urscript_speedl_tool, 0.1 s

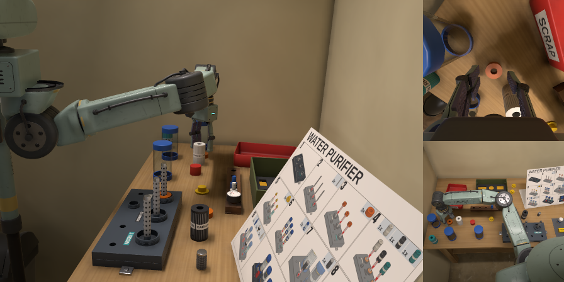R -15 413 1318, 0 100 0, 73 1 -68, 56. Base. Camera 459, 1 29 96, 100 -4 0

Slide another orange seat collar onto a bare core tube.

speedl(in_tool([-0.005, 0.007, 0.051, 0.00, 0.00, 0.00]), a=5)
rq_move(135)
set_base([0.000, 0.000, 0.00])
